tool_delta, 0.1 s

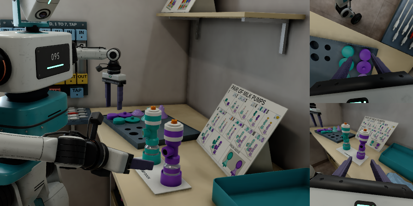R -36 380 837, 51 41 76, 83 0 -56, 73. L -193 433 1614, 0 100 0, -74 0 67, 75. Base. Camera 529, 1 25 97, 100 -3 0

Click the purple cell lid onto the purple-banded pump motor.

R500500500500500500500 L492516516499499497500 B500500500
